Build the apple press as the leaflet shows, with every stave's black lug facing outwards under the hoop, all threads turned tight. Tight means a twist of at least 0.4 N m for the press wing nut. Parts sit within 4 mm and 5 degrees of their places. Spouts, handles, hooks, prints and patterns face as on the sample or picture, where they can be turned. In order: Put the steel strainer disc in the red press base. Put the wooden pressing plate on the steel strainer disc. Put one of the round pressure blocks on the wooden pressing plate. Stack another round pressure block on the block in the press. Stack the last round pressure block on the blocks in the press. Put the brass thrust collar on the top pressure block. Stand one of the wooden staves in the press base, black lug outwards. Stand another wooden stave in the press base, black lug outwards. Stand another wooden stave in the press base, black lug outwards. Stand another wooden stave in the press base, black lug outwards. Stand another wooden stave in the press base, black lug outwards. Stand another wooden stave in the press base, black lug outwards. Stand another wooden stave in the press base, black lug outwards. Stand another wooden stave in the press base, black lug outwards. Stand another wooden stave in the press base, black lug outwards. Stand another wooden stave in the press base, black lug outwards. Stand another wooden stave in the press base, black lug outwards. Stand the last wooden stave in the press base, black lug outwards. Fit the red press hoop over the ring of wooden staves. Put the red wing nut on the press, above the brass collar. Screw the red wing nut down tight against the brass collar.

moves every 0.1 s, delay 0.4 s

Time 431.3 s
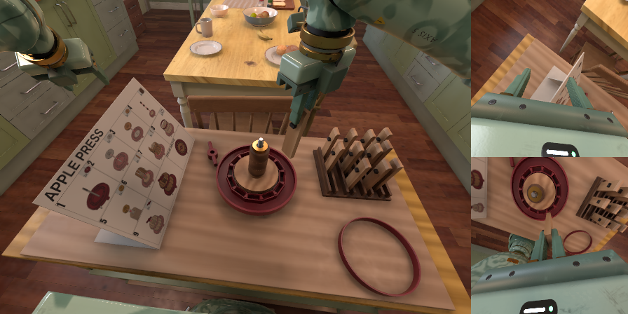C552 R529562326501600500585499552010e592529293 L408566363482582554595500531072e373534278 E507552

R474544496500489501500e477544501
R485549497500494500500e487545496
R494550498501498500500e494545492
R499543499e498539490
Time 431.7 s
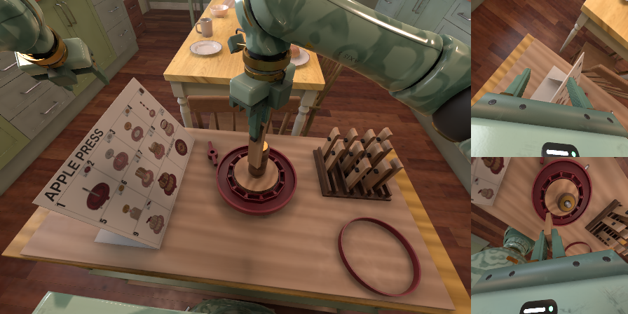C552 R510570323500600500569500573010e576534299 L409566363482582554595500531072e373534278 E507552

R501532499
R501519500
R500509500
hold
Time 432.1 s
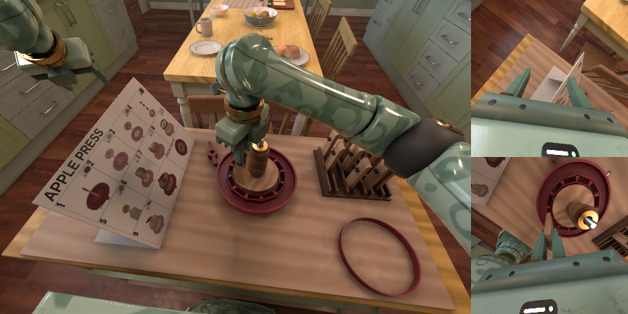C552 R504593322500600500563500578010e569556297 L408566363482582554595500531072e372534278 E507552

hold
hold
hold
hold
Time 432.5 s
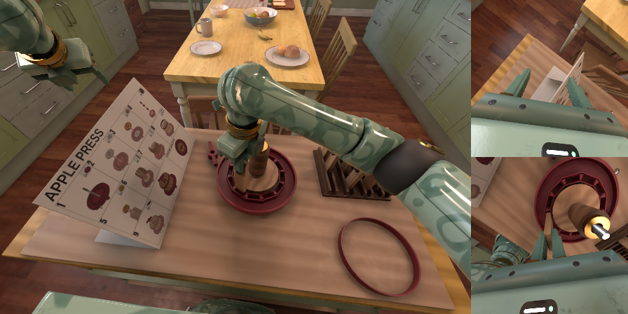C552 R504598323500600500563500578010e568561295 L408566363482582554595500531072e373534278 E507552

R501499500
hold
R501499499
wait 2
R500503499
R500507499500499500500
R500510499
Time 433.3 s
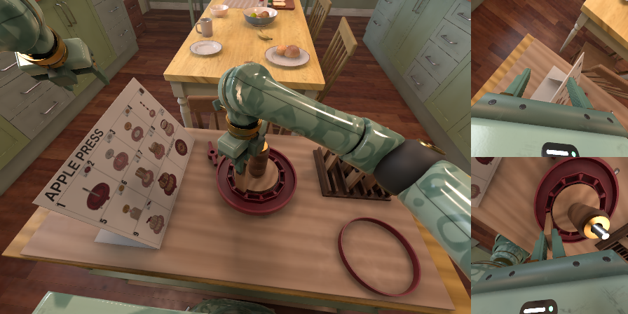C552 R504598323500600500563500578010e569561295 L409566363482582554595500531072e373534278 E507552

R499511499
R499512499
R500511499
R501510499
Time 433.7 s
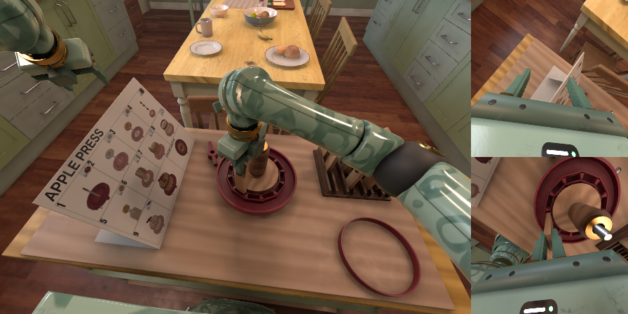C552 R504600322500600500562500578010e569562295 L409566363482582554595500531072e373534278 E507552

R501509499
R500505500
hold
hold
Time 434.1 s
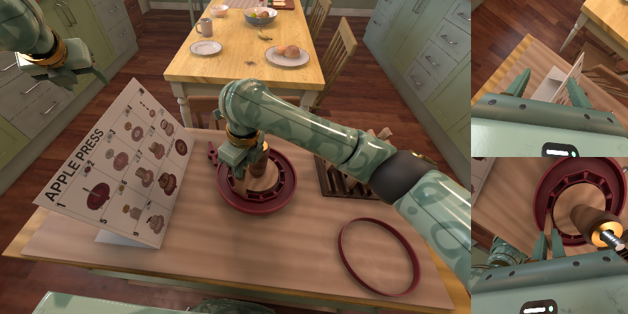C552 R504605322500600500562500578010e568566293 L409566363482582554595500531072e373534278 E507552

hold
R501500500500500500519
hold
hold
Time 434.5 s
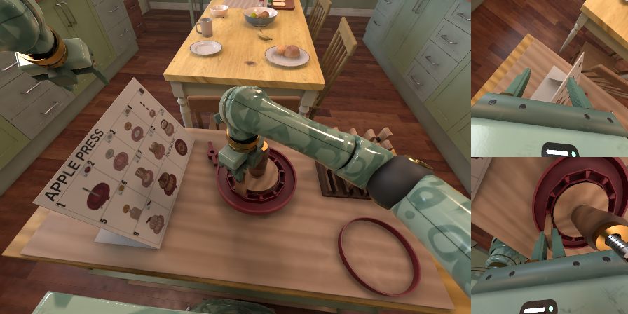C552 R504607322500600500562500578010e568567293 L409566363482582554595500531072e373534278 E507552

hold
R500496499e499501500
R500489499
R500481499
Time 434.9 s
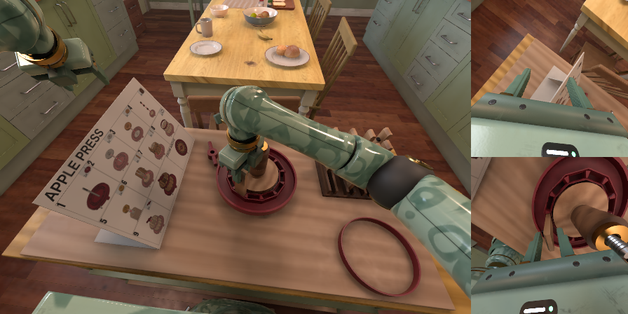C552 R504607322500600500562500578029e568568293 L409566363482582554595500531072e373534278 E507552

R502472499500501500500
R511469496500504500500
R526471491500510500500
R540478490500515500500e541480497
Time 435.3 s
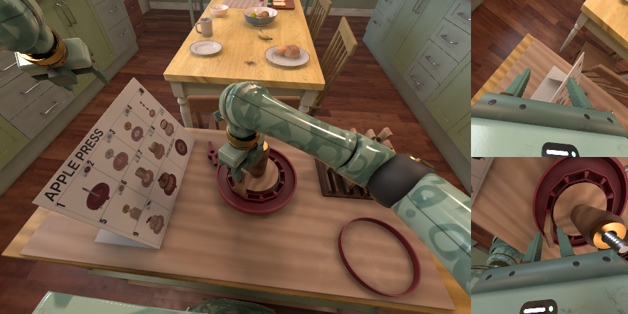C552 R504603322500600500562500578029e568565294 L409566363482582554595500531072e373534278 E507552

R549484491499518500500e547485490
R554489494499519500510e549488485
R556493498499519500500e548490481
R557497504499519500500e544493478
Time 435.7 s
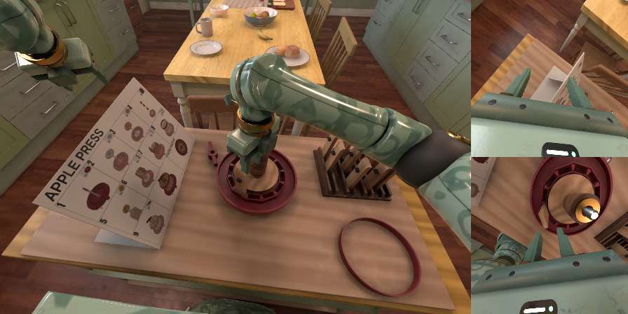C552 R512592320500600501569499572029e575556296 L409566363482582554595500531072e373534278 E507552

R556499512499518500500e537496477
R554501518500517499500e530499479
R552503523500517499500e523501482
R550505528500517500500e516503486
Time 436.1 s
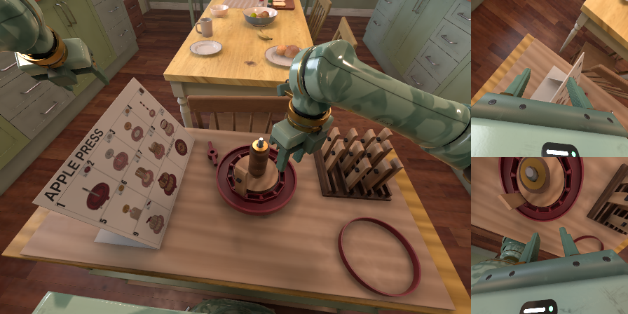C552 R537588319500600500588500548039e600551287 L408566363482582554595500531072e372534278 E507552

R546507532500517500500
R543510535500518499500
R540513537500518499500
R534517535501516499500
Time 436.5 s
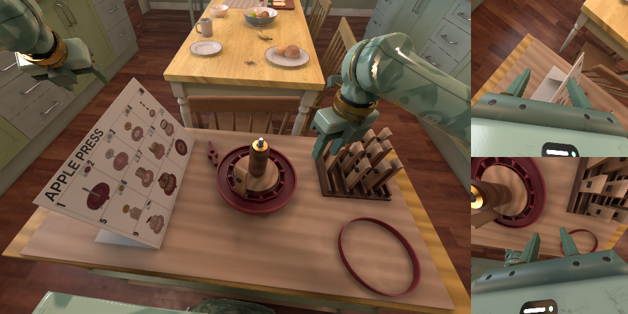C552 R557589326500600500596500527039e609551281 L408566363482582554595500531072e373534278 E507552

R525519529501512499500
R514517519501507500500
R506511508
R501505502
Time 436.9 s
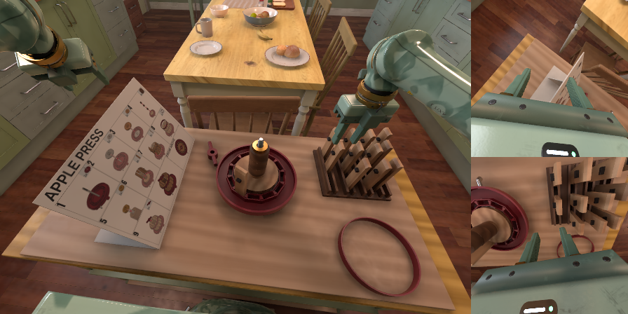C552 R575594341500600499600500501039e610552279 L408566363482582554595500531072e373534278 E507552

R500502500501500499500
hold
hold
hold
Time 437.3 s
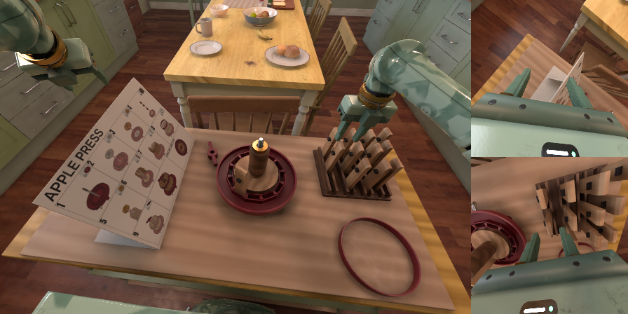C552 R580600348499600500600501492039e606555281 L408566363482582554595500531072e372534278 E507552

R500505500
R500512500
R500521500
R500526500501500499500e495517497
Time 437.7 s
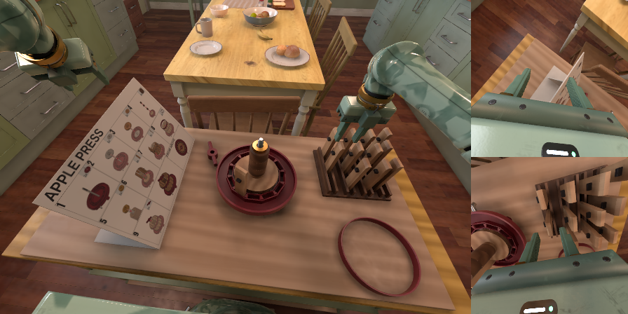C552 R580600348500600500600500492039e606555281 L408566363482582554595500531072e373534278 E507552

R500523499e495516497
R500515499
R500507500
hold
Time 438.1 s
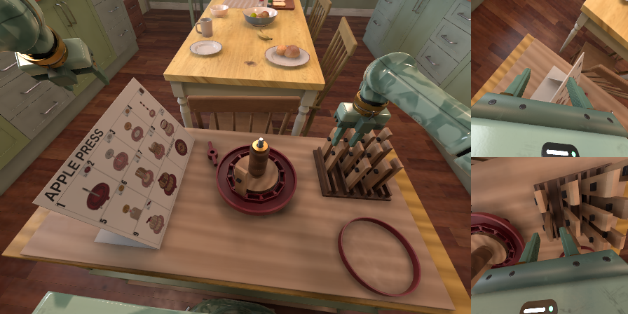C552 R580608348501600500600499492039e605560281 L409566363482582554595500531072e372534278 E507552

hold
R500499499500499500460
hold
hold
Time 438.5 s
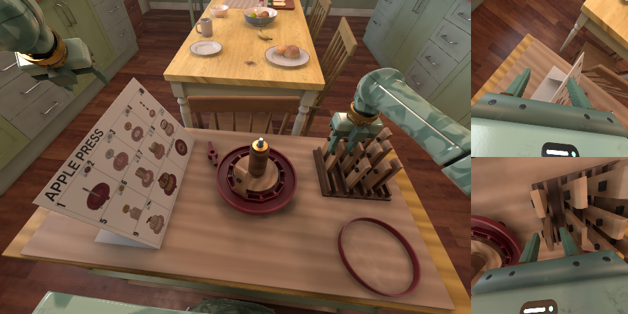C552 R580613348501600501600499492039e604563280 L408566363482582554595500531072e372534278 E507552

hold
R500499500
R500493500
R500485500
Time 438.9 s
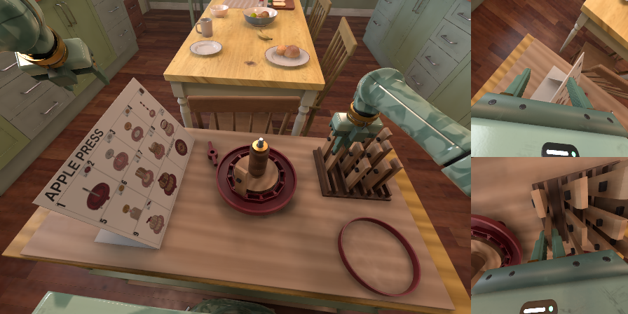C552 R580613348501600500600499493011e604563280 L408566363482582554595500531072e373534278 E507552

R500471499
R500459499
R495450499
R489448497500498500500
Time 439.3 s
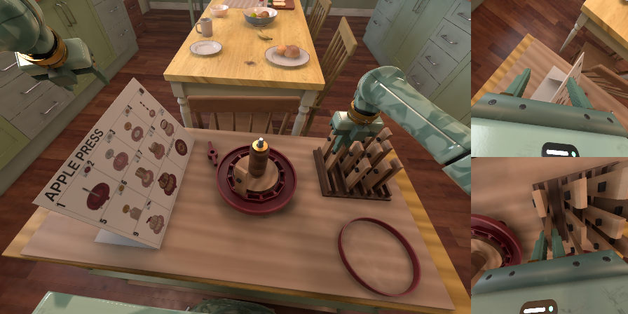C552 R580610348501600501600499493011e604561280 L408566363482582554595500531072e372534278 E507552

R481448495500497500500
R474451493499495500500
R466456492499494500500
R460459492499493500500
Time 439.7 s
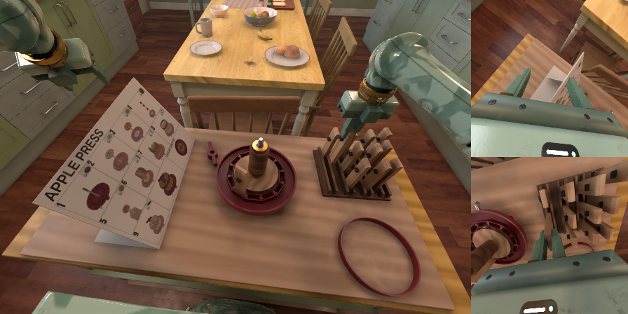C552 R579594348501600501600499493011e606554282 L408566363482582554595500531072e372534278 E507552

R457465491500493501500
R454469490500493501500e480478513
R452473489500493500500e476481513
R451477489499493500500
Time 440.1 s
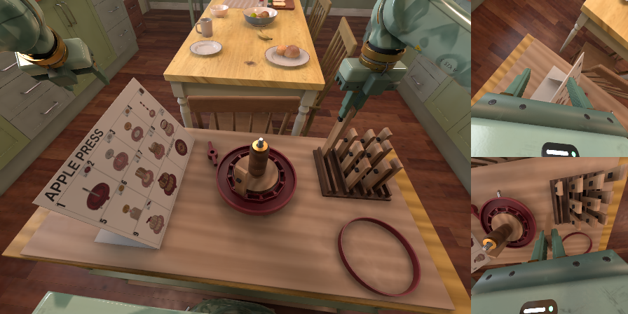C552 R565572345501600501600499502011e603537287 L408566363482582554595500531072e372534278 E507552

R449481488500493501500
R448485488500493501500
R448490488500493500500e466492511
R446496488500493500500
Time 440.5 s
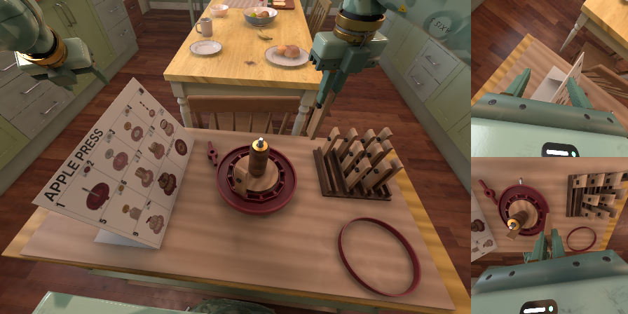C552 R545560341501600500599499513011e593528293 L409566363482582554595500531072e373534278 E507552

R446503488500492501500
R448510488500492501500
R454522489500492501500e465519507
R460533491500493501500
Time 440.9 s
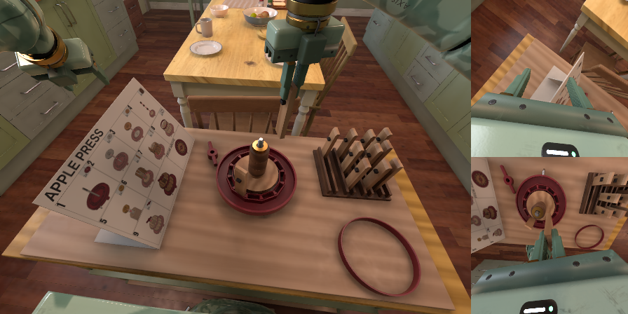C552 R525556337501600500598499522010e582523297 L408566363482582554595500531072e373534278 E507552

R473544494500495501500
R485550497
R495554498e497545497
R499553499e499545495
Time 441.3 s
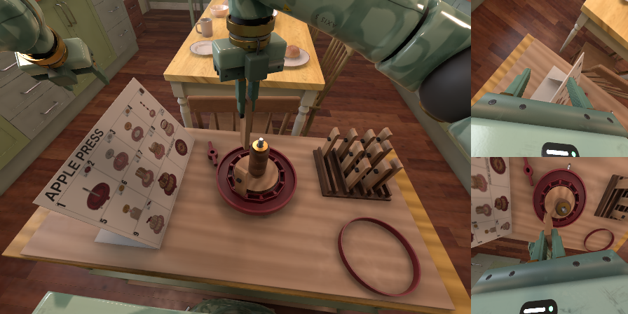C552 R502565332500600500594500534010e563530301 L409566363482582554595500531072e373534278 E507552

R501545499e500537494
R501534500
R501521500
R500509499
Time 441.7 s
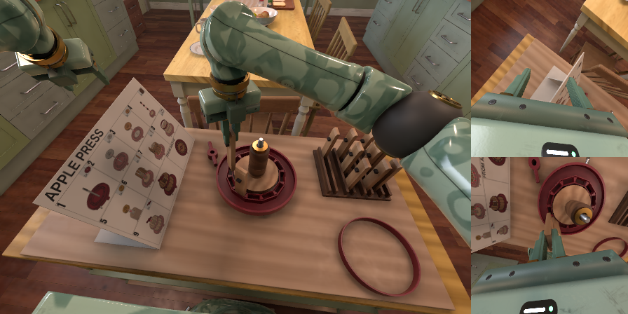C552 R498587331500600500593500536010e561547300 L409566363482582554595500531072e373534278 E507552

R500502499
hold
hold
R500503500500499500500
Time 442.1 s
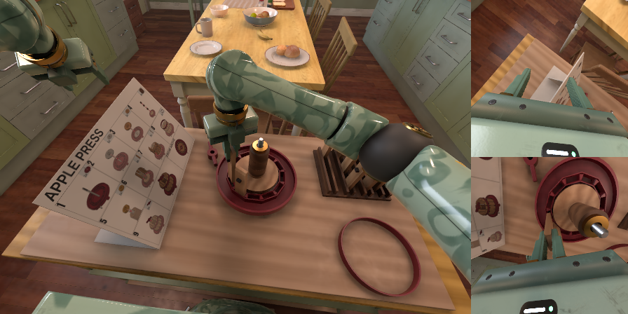C552 R498597331500600500593500536010e560555298 L408566363482582554595500531072e373534278 E507552

R500508499
R500511499
R500511499501500500500
R500511499
R501511499
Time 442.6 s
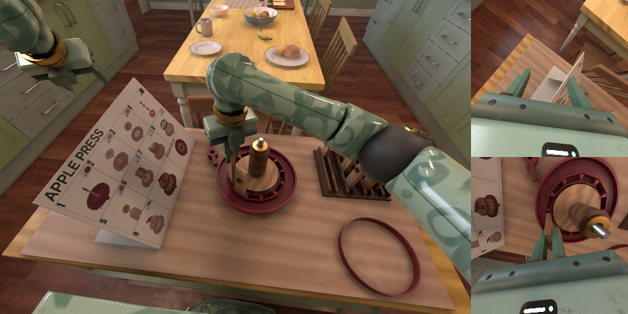C552 R498599331500600500593500537010e560556298 L408566363482582554595500531072e373534278 E507552

R500511500
R500510500
hold
R500501499
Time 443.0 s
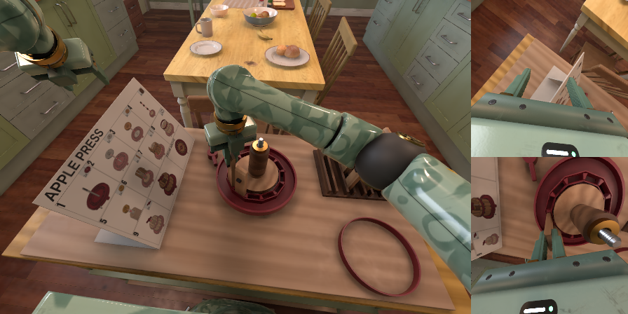C552 R498604331500600501593500537010e560560296 L409566363482582554595500531072e373534278 E507552

hold
hold
R500500499500500500519
hold
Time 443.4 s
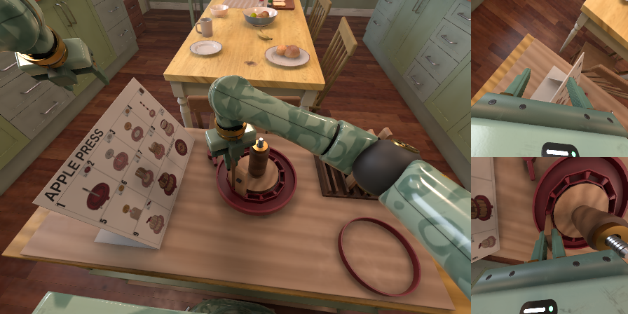C552 R498607331500600501593500537010e560561296 L409566363482582554595500531072e373534278 E507552

hold
hold
R501496500
R501490500
R500479500
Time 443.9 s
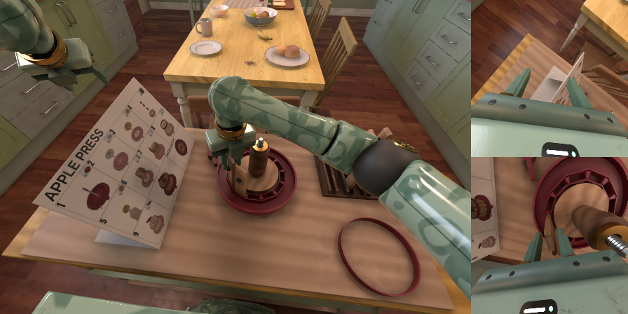C552 R498607331500600501593500537029e560561296 L409566363482582554595500531072e373534278 E507552

R501466500
R507457502500501500500e506473508
R518455505500502500500e514471506
R530460509500504500500e523472504
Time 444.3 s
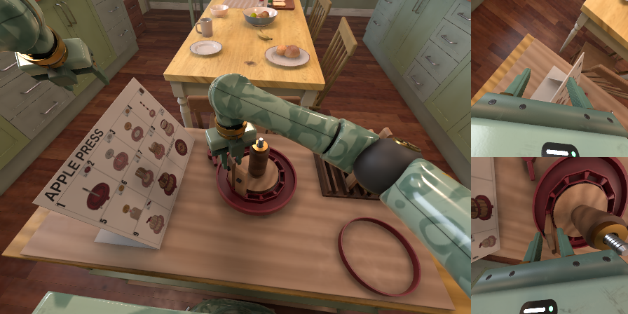C552 R498605331500600501593500537029e561558297 L409566363482582554595500531072e373534278 E507552

R541469513499506500500e530477501
R547482515499507500510e533487497
R550489516500507500500e534493494
R551495516500507499500e532498492
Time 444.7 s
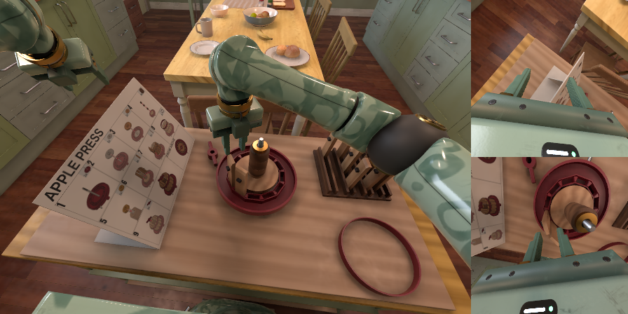C552 R503587333500600501594500535029e567546299 L409566363482582554595500531072e373534278 E507552

R553499516500506499500e530502491
R553504517500506500500
R551507517500506500500
R552509516500506500500
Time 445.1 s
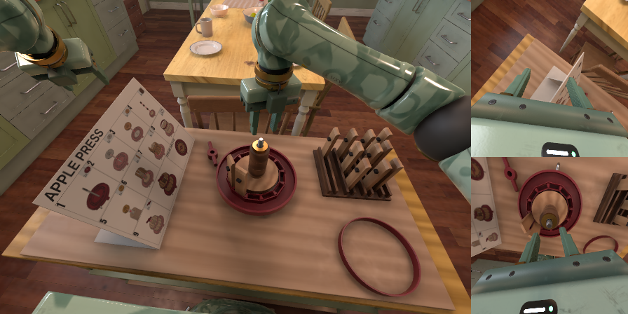C552 R523580339500600501597500525039e581543297 L409566363482582554595500531072e373534278 E507552

R550509516500506500500
R550511516500506499500e513510492
R550513516500505499500
R549516516500506500500
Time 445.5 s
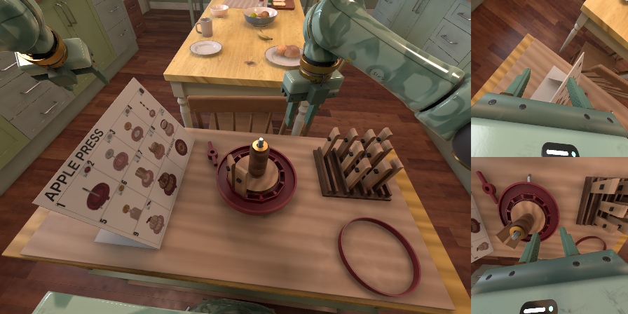C552 R545582346500600500599500516039e592545293 L408566363482582554595500531072e372534278 E507552

R550516516501507500500
R549518515501507499500
R547519515500506499500
R541520514500506499500
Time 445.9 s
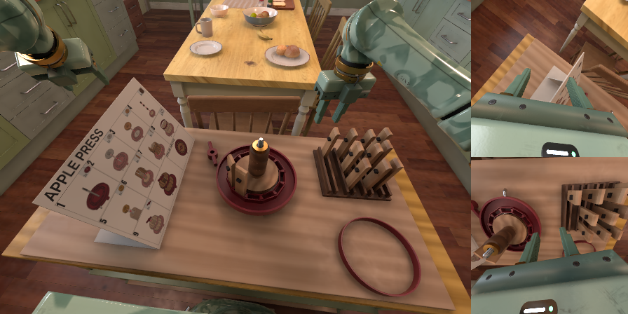C552 R567587353500600500600500508039e597549289 L408566363482582554595500531072e373534278 E507552

R531519511501505500500
R520515506
R509509503501501499500
hold
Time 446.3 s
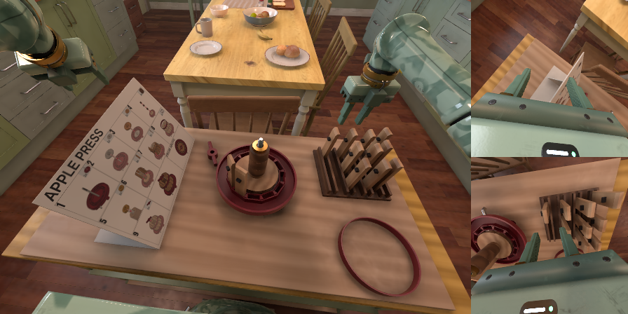C552 R588595360499600499600501498039e596550289 L408566363482582554595500531072e372534278 E507552

R499500501
R500500500
hold
hold
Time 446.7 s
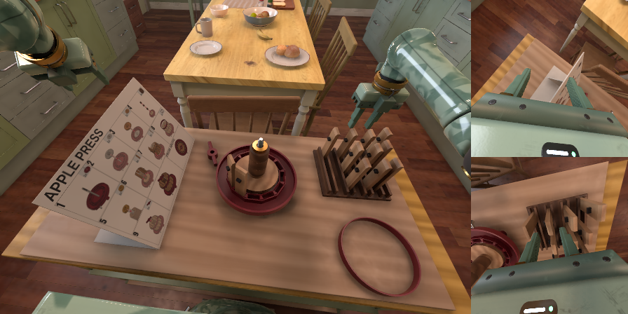C552 R595600362500600500600500494039e595551290 L408566363482582554595500531072e372534278 E507552

hold
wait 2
R500504499
R500511499
R500520500500499500500
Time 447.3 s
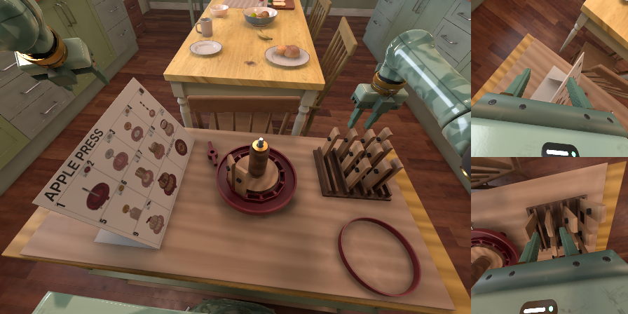C552 R595600362500600500600500494039e595551290 L408566363482582554595500531072e372534278 E507552

R500526500500498499500
R500523499
R500515499501499500500
R500507500
hold
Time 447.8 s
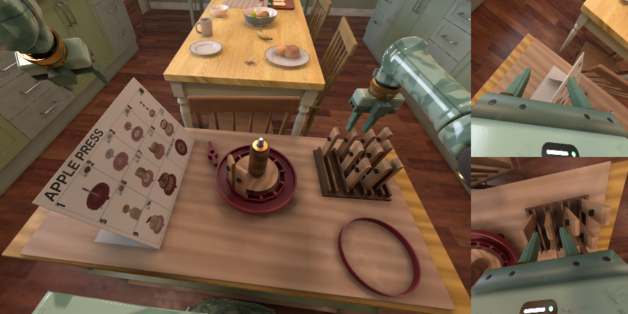C552 R595607362500600500600500495039e593554290 L408566363482582554595500531072e372534278 E507552

hold
R500499499500500500460
R500499499
hold
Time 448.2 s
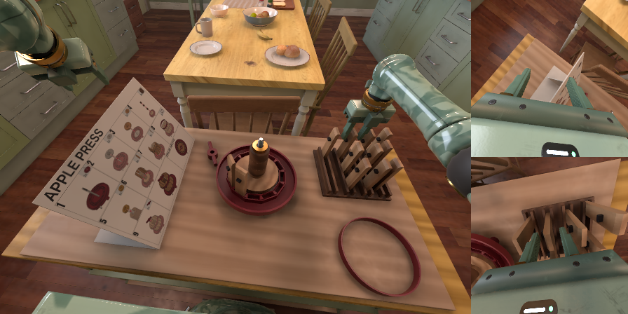C552 R595613362500600500600500497039e593556290 L408566363482582554595500531072e372534278 E507552

hold
R500498500
R500493500
R500486499
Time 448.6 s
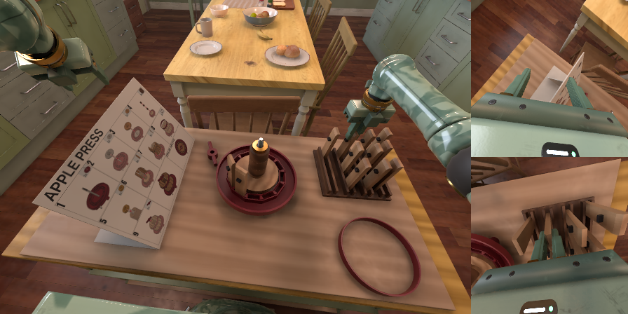C552 R595613362500600500600500497010e593556290 L408566363482582554595500531072e372534278 E507552

R500473499
R500461499
R500451500
R499447500
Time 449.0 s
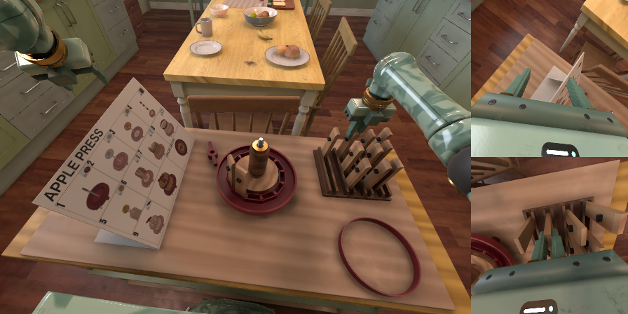C552 R595610362500600500600500497010e594555289 L408566363482582554595500531072e372534278 E507552

R492447501499501500500
R484451502499503500500
R470460505500506500500
R458471506500509500500
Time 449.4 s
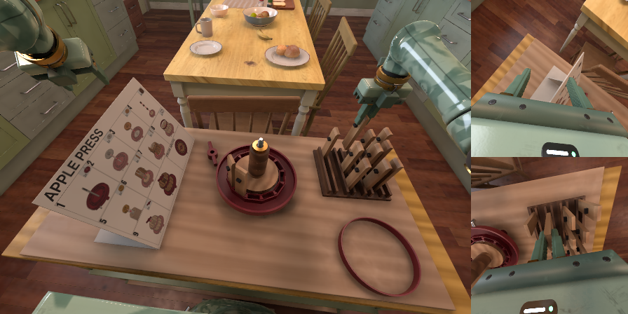C552 R595591362501600501600499497010e596547290 L408566363482582554595500531072e372534278 E507552

R451483506500511500500
R448492505500511500500
R446500502500510501500
R446504500500510501500
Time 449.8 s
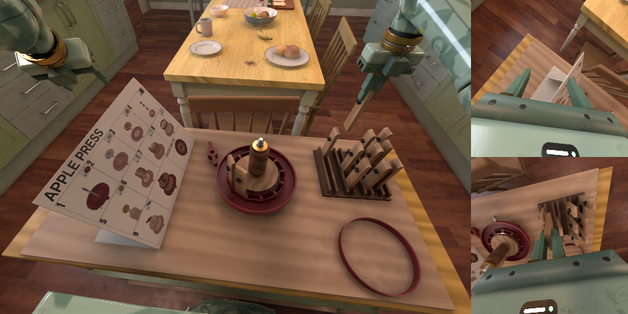C552 R583574364501600500599499488010e589537295 L408566363482582554595500531072e372534278 E507552

R447508498500509501500
R448510496500509500500
R448513494500509500500
R449514492500508501500
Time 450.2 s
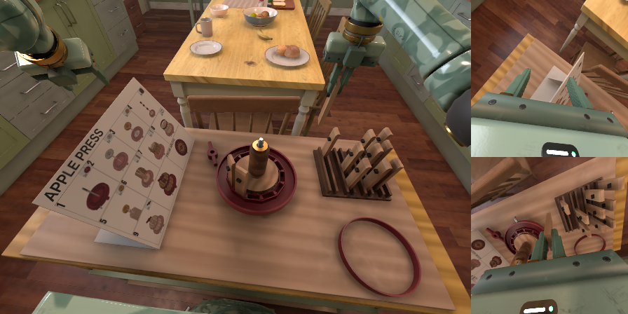C552 R561573366500600500596500473010e579536298 L408566363482582554595500531072e373534278 E507552

R450516490500508501500
R451517488500509500500
R452519486500509500500
R452521484500509501500
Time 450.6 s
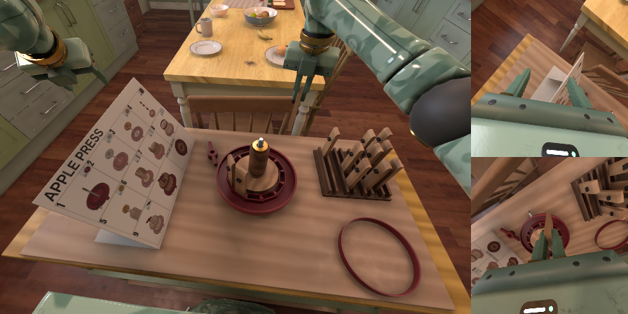C552 R538578364501600500592500460010e569538300 L408566363482582554595500531072e373534278 E507552

R455522483500510501500
R458522483500510500500
R466521486500508500500
R475518489500505501500
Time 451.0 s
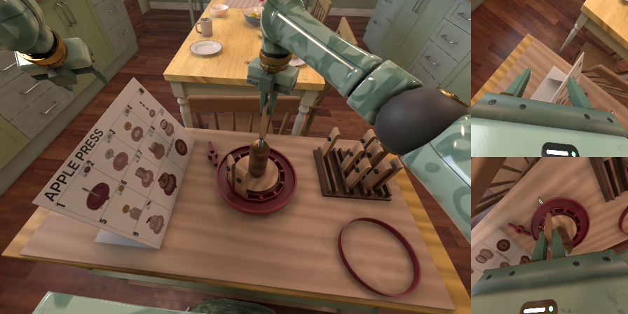C552 R520586359501600500587500450010e561541300 L409566363482582554595500531072e373534278 E507552

R487512493500503501500
R496506497
hold
hold
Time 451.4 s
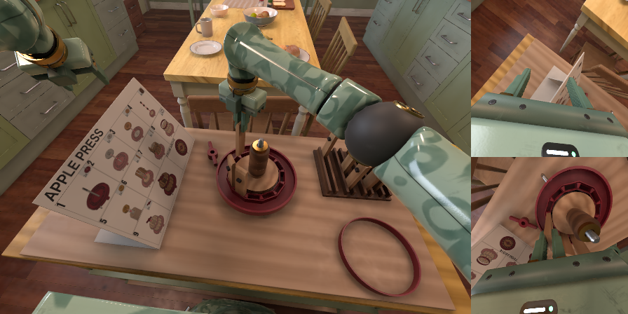C552 R502596353500600500579500438010e550547299 L409566363482582554595500531072e373534278 E507552

hold
R500503499
R500508498
R501511498
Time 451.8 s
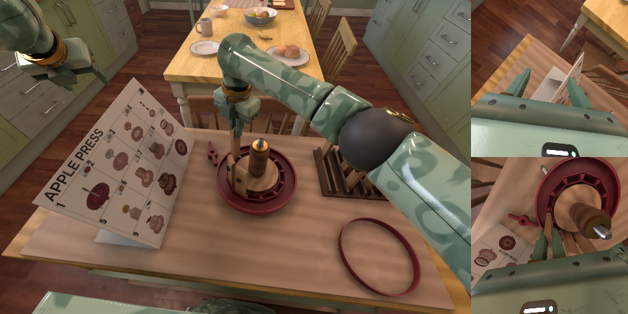C552 R501598352500600500578500438010e550548299 L409566363482582554595500531072e373534278 E507552

R501511499501500499500
R500512499
R500512499
R500511500
R500509500
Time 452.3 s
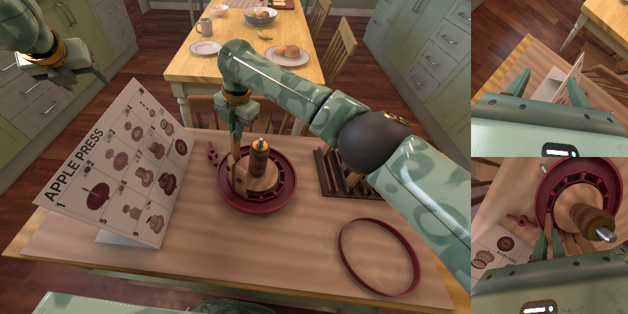C552 R501602352500600500578500438010e550551298 L408566363482582554595500531072e373534278 E507552

R500505499
hold
hold
R500502499500500501519
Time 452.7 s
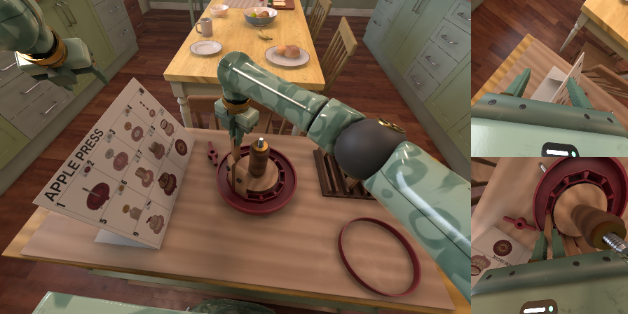C552 R501606352501600501578500438010e550553298 L408566363482582554595500531072e373534278 E507552

hold
R500502500500500500500
hold
R500498499
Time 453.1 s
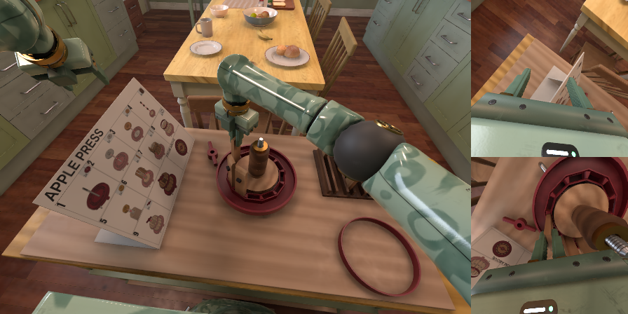C552 R501607352501600501578500438010e550553298 L408566363482582554595500531072e373534278 E507552

R500493499
R501486500
R501476500
R504469500500499500500
